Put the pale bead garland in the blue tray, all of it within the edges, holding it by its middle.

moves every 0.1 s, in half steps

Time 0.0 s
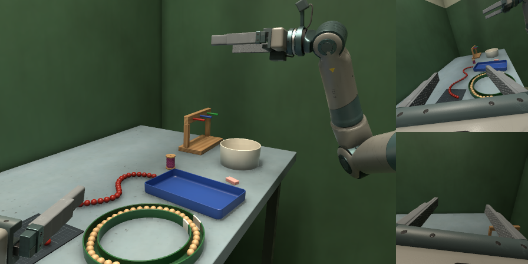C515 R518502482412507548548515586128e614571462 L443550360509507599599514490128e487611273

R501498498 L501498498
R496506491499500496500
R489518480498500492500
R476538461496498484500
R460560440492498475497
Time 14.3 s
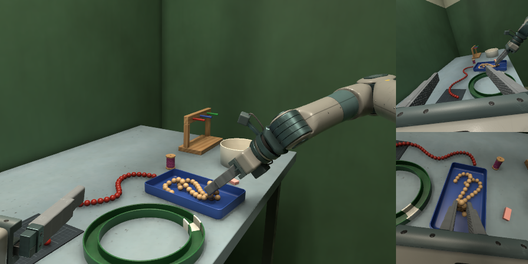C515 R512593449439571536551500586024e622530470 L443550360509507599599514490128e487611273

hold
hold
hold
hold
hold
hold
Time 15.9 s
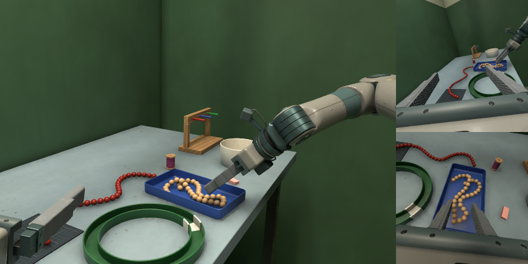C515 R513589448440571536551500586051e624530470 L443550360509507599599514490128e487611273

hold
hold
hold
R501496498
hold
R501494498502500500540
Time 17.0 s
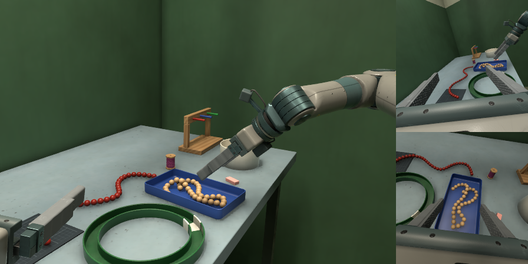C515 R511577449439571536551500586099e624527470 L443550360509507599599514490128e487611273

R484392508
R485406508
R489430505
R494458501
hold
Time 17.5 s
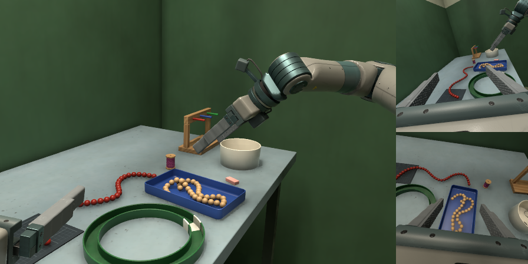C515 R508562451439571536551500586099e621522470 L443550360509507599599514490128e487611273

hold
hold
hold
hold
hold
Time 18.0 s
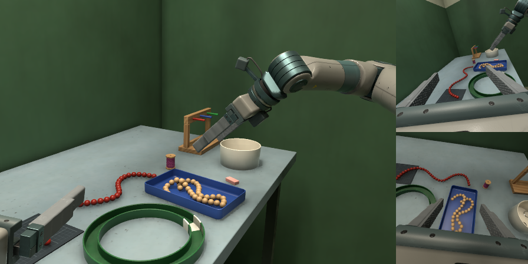C515 R508562451439571536551500586099e621522470 L443550360509507599599514490128e487611273

hold
hold
hold
hold
hold
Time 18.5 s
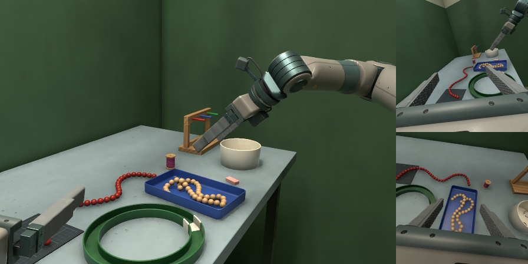C515 R508562451439571536551500586099e621522470 L443550360509507599599514490128e487611273

done
